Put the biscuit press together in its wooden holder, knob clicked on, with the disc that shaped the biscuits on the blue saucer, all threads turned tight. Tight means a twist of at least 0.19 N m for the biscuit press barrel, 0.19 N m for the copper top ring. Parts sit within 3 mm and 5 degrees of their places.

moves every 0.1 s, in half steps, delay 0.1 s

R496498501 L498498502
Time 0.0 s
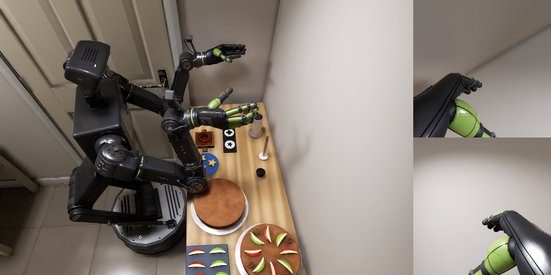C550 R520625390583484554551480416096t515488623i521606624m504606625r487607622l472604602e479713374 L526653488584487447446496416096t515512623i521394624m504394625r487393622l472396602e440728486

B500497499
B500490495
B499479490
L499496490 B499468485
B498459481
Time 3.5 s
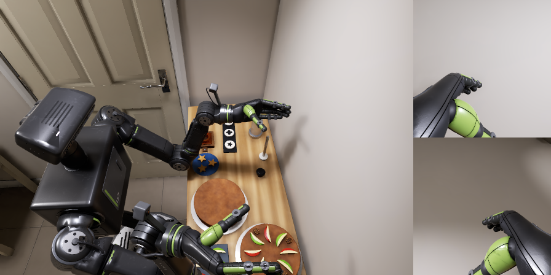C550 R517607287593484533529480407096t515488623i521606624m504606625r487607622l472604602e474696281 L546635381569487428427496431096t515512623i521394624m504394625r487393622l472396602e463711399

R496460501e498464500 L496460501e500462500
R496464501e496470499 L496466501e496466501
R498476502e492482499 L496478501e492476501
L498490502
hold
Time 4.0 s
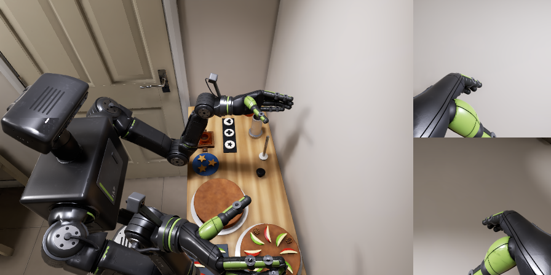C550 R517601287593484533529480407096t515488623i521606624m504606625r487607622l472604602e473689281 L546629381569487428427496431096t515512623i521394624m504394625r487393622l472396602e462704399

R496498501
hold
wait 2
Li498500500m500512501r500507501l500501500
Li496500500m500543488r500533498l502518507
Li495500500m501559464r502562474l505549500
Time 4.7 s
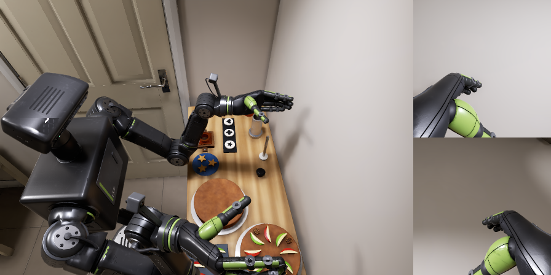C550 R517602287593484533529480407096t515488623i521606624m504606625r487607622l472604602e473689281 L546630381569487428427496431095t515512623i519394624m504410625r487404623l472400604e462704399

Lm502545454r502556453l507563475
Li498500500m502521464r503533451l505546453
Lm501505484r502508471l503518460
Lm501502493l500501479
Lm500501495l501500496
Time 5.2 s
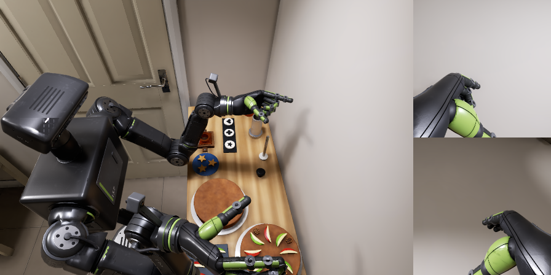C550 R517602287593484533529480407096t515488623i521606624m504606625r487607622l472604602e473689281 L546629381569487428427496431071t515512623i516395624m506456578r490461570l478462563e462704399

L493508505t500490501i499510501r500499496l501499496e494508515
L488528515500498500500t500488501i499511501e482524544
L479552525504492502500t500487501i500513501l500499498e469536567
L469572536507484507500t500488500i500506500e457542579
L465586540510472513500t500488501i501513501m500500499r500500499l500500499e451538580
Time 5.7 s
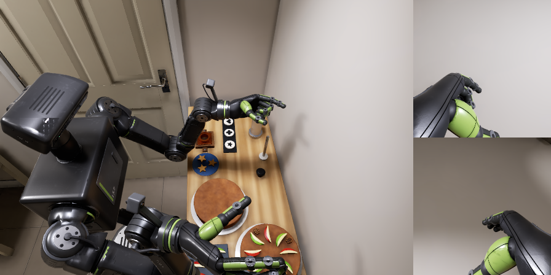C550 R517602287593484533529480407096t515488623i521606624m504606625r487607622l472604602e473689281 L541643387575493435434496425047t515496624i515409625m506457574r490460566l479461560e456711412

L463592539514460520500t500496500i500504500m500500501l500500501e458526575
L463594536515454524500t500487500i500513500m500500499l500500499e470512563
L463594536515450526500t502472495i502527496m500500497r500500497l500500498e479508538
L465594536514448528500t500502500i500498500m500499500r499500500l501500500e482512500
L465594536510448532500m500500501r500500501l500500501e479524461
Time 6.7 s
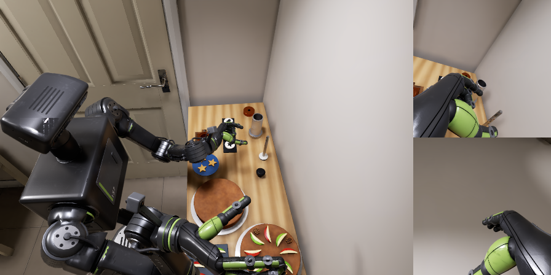C550 R517602287593484533529480407096t515488623i521606624m504606625r487607622l472604602e473689281 L524695410588545517520498402042t515493625i515414626m506456574r490460566l479461560e442722413

L471596539490448531500e499502460
L471594539488452529500e490506450
L473586535489460523500e486508454
L476576531492472515500e484508472
L478564529495482509500e482508498
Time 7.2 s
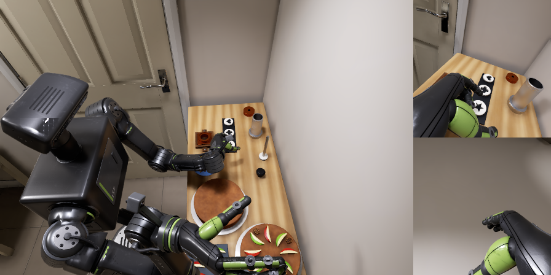C550 R517602287593484533529480407096t515488623i521606624m504606625r487607622l472604602e473689281 L516723421561566544558500418042t515493625i515414626m506456574r490460566l479461560e438724402

L483552526497490506500e484508514
L485538520498496504500e486508516
L490524513e489506511
hold
L498500502
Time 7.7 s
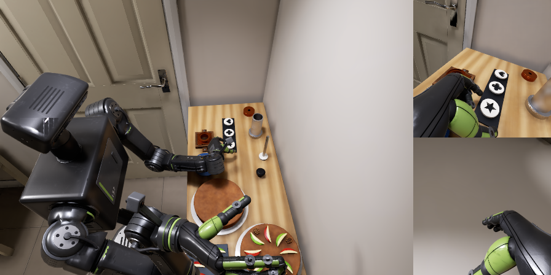C550 R517601287593484533529480407096t515488623i521606624m504606625r487607622l472604602e473689281 L513730425559568545560500420042t515493625i515414626m506456574r490460566l479461560e434726405

hold
R498498502
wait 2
L498496502
hold
L498496502
hold
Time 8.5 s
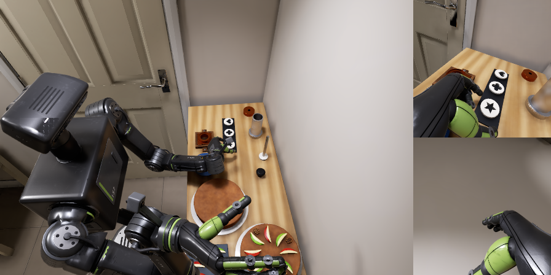C550 R517602287593484533529480407096t515488623i521606624m504606625r487607622l472604602e473689281 L513730425559568545560500420042t515493625i515414626m506456574r490460566l479461560e434726405

hold
L503508521t500498500i500501500
L511518540t500493500i500507500m500500499r500500499l500500499
L511528542t500499500i500501500m500500501r499500500l501500500
L506534529t500489499i500511499m500500499r500500499l500500499
L502532514t500503500i500497500m500500501r500500501l500500501
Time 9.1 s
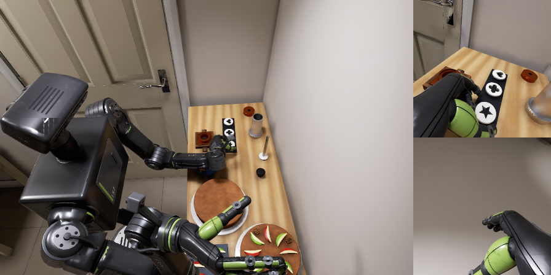C550 R517602287593484533529480407096t515488623i521606624m504606625r487607622l472604602e473689281 L516735432559568545560500420037t515489625i515417626m506456574r490460566l479461559e434726409

L499526504
L498514500t500506500
L498502500498498498500
hold
L498498502500500500500
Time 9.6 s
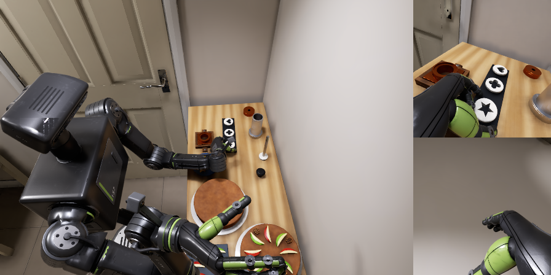C550 R517602287593484533529480407096t515488623i521606624m504606625r487607622l472604602e473689281 L516740433559567545561499421040t515491625i515415626m506456575r490460567l478461560e433726408

Lt500493500i500505500
Lt500487500i500511500
Lt500487500i500511500
Lt500494500i500508500
Lt500498499i500504499m500500499r500500499l501500499
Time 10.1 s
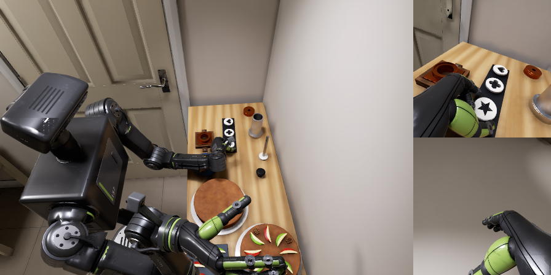C550 R517602287593484533529480407096t515488623i521606624m504606625r487607622l472604602e473689281 L516740433559567545561500421027t515482625i515423626m506456575r490460567l479461560e433726408

Lt501496499i501506499m500500497r500500497l501500497
hold
Lt500491499i500507499m500500497r500500497
Li500507499m500500497r500500497l500500497
Lt500492499m500500497r500500497
Lm500500497r500500497
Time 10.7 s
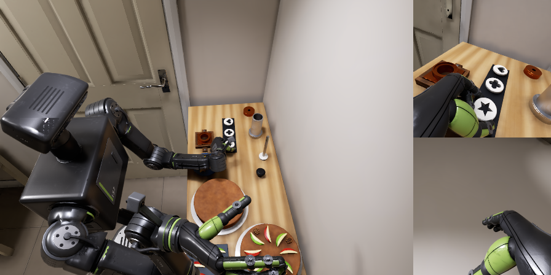C550 R517602287593484533529480407096t515488623i521606624m504606625r487607622l472604602e473689281 L516740433559567545561500421026t515482624i515424625m506456570r490460562l479461555e433726408

Lm500500497r500500497l500499498
L498496500
L496478501m500500497r500499498l500499498
L492456503e507496511
L474446511500504500500e493502523
L453446520500508500500m500499499r499499499l500499499
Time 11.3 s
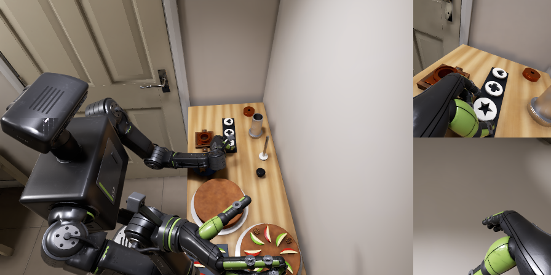C550 R517602287593484533529480407096t515488623i521606624m504606625r487607622l472604602e473689281 L515734433559567544560500420026t515482624i515424625m506456565r490459558l478460553e433726411

L432456529500512500500
L416468538500516500500
L410482541502516500500e412516557
L412492539502516500500e402512542
L414500537500516500500e392508520
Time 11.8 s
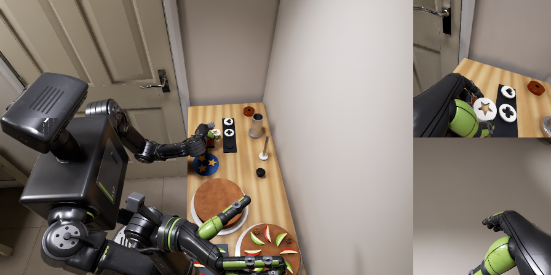C550 R516601287593484533529480407096t515488623i521606624m504606625r487607622l472604602e473689281 L495725442564568536549500413027t515482624i515424625m506455564r490459558l478459552e411731423

L421504536500514500500e391502504
L432510529502510500500e402496493
L445512523502506500500
L462512515
L474508511
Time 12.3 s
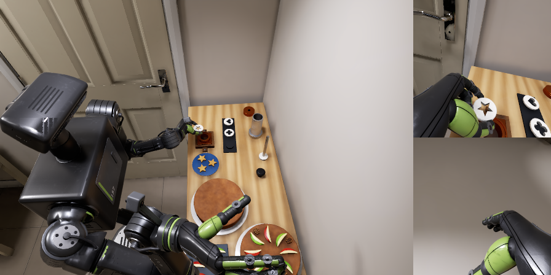C550 R516601287593484533529480407096t515488623i521606624m504606625r487607622l472604602e473690281 L477727450567568529539500408027t515482624i515424625m506455564r490459558l478459552e387730424

L485506506500500500500
L492502503
hold
hold
hold
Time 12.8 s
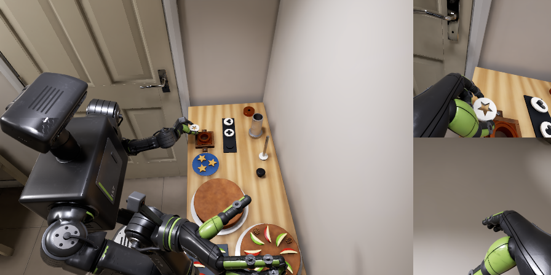C550 R517602287593484533529480407096t515488623i521606624m504606625r487607622l472604602e473690281 L474728451567568529539501408027t515482624i515424625m506455564r490459558l478459552e384729425

hold
hold
L498498498
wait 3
L513498490
L531496478
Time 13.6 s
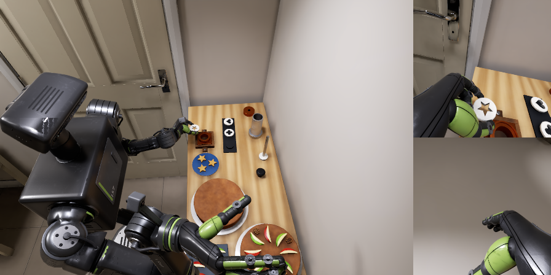C550 R517601287593484533529480407096t515488623i521606624m504606625r487607622l472604602e473690281 L475728450568568529539500408027t515482624i515424625m506455564r490459558l478459552e386729424

L540496471
L542498469
L534504474e538506487
L522512483e523502495
L511520491
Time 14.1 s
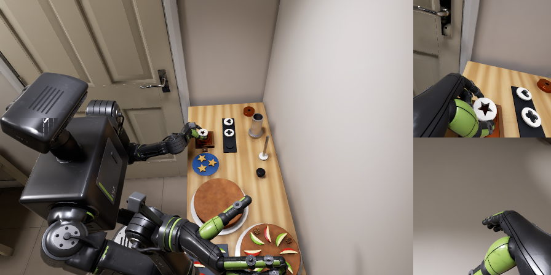C550 R517602287593484533529480407096t515488623i521606624m504606625r487607622l472604602e473689281 L485730443567568530540501408027t515482624i515424625m506455564r490459558l478459552e397732420

L502520498
L498512500
L498504500
L498500500
hold
hold
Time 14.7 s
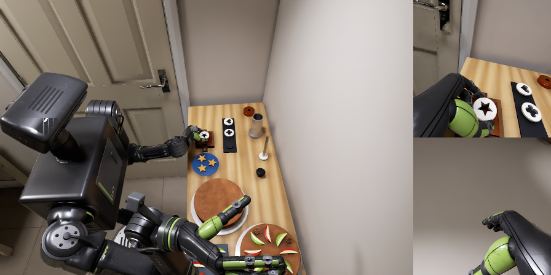C550 R517602287593484533529480407096t515488623i521606624m504606625r487607622l472604602e473689281 L486733443567568529539501408027t515482624i515424625m506455564r490459558l478459552e396732419

L498502500
L498506500
L498510500
L498498500
Lt498493499r500499500
hold
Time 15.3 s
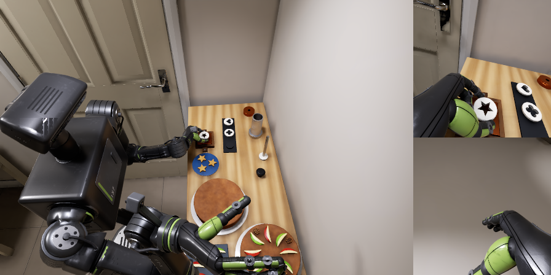C550 R517602287593484533529480407096t515488623i521606624m504606625r487607622l472604602e473690281 L486733443567568529539501408027t515482624i515424625m506455564r490459557l478459552e395732419

hold
hold
hold
Lt500495499i500505499
L500498502t500499500i500502500
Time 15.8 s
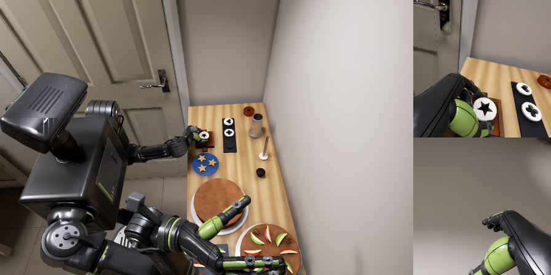C550 R517601287593484533529480407096t515488623i521606624m504606625r487607622l472604602e473690281 L486733443568568529539501408027t514482624i515424625m506455564r490458558l478459552e395732419

Lt500501500i500499500
Lt500503500i500496500
Lt500505500i500494500
Lt500514500i500486500m500501505r500500503l501502503
Lt501511500m500501507r500500504
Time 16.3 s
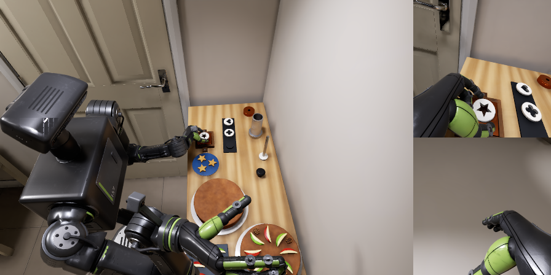C550 R517602287593484533529480407096t515488623i521606624m504606625r487607622l472604602e473689281 L486733443567568529539501408037t514488624i515417625m506456565r490458558l478459552e396732419

L498498500t501507500i500494500m500501507r500501503l501503504
Lm500500505r500500502l500501505
Lm500500503r500500502l500500504
Li500501500m500500502r500500502
Lr500500502
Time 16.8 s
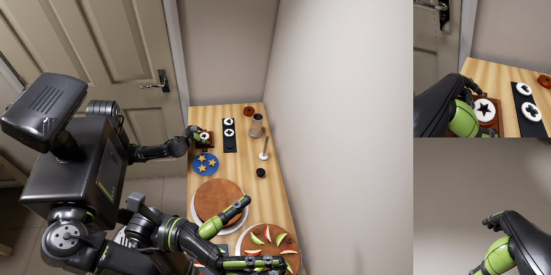C550 R517601287593484533529480407096t515488623i521606624m504606625r487607622l472604602e473689281 L486733443567568529539501408046t515496624i515411625m506457574r490458563l478461559e396732419

L498492500r500500502
L500472502
L507452505498506502500r500501501
L529438510495520509500r500501501e557496526
L550434519493534519500e581490545
L565440525494548528500r500501501e592484540
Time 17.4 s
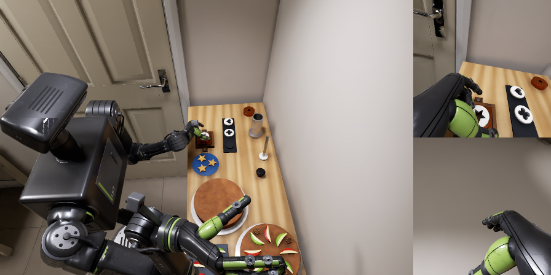C550 R517601287593484533529480407096t515488623i521606624m504606625r487607622l472604602e473689281 L492721444565574518526500404046t515496624i515411625m506457574r490459565l478461559e408731424

L571448525496560534500e594476538
L576454524499564536500
L580460524503566537500
L581466525509566536500
L586470523514566534500e577428573
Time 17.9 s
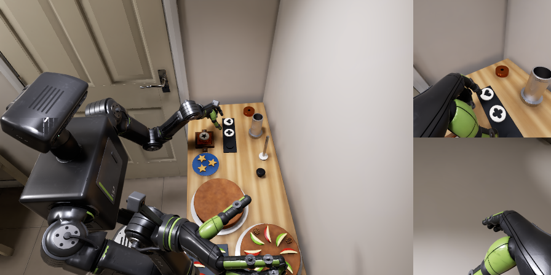C550 R517602287593484533529480407096t515488623i521606624m504606625r487607622l472604602e473689281 L511711449541590489474500403046t515496624i515411625m506457574r490460566l479461559e433720438

L588474522516564532500e572422568
L584478519520562531500
L581482517523560525500
L575486514521552521500
L569494513518540514500
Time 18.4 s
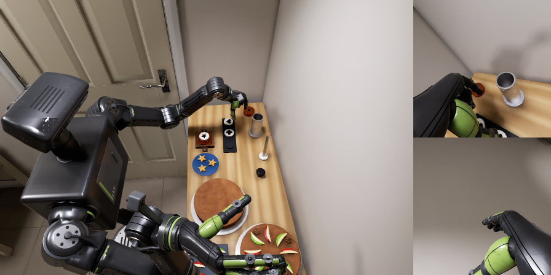C550 R517601287593484533529480407096t515488623i521606624m504606625r487607622l472604602e473689281 L535705455504600493422499437046t515496624i515411625m506457574r490460566l479461559e451700449

L559498512513526508500
L545502510508514503500
L531504506504506501500
L516502502
hold
